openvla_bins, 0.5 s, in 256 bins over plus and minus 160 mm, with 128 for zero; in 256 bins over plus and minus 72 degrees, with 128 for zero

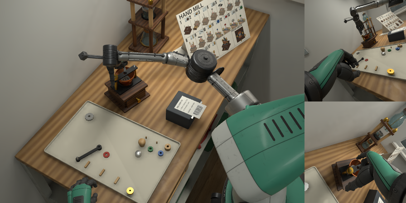R -153 -118 1337, 0 62 78, 7 -78 62, 69, tips 15 -10 123, 15 103 124, 7 44 74, -10 40 66, -22 39 59. L -194 297 1092, 14 10 98, 21 97 -13, 16, tips 15 -32 124, 21 -62 125, 4 -62 125, -13 -63 122, -28 -65 109. Base. Camera 2004, -1 -63 -78

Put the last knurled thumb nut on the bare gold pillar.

139 184 87 128 112 108 81 128 143 128 128 112 128 128 128 128 128 128 128 128 128 128 128 128 128 128 128 128 42 128 128 128 128 128 128 128 128 128 128 128 128 128 128 128 128 128 128
